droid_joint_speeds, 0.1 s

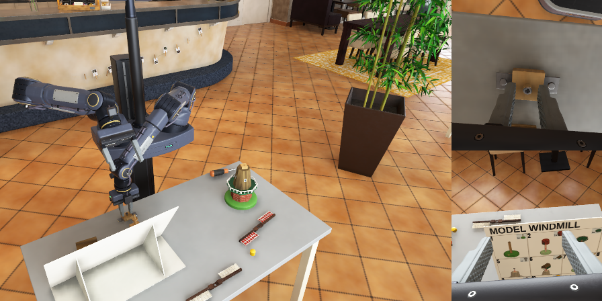R joints 60 41 89 100 91 -53 41, 595 -279 421, 76 5 -65, 7 -100 0, 83. L joints -40 90 17 61 -41 52 78, 383 -246 33, 0 -1 -100, -6 100 -1, 26. Torso joints 581. Base. Camera 1480 -535 1018, -69 50 -52, 56 83 5

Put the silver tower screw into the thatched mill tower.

[0.00, 0.00, 0.00, 0.00, 0.00, 0.00, 0.00, 0.25, 0.00, 0.00, 0.00, 0.00, 0.00, 0.00, 0.00, 1.00, 0.000, 0.000, 0.000, 0.00]
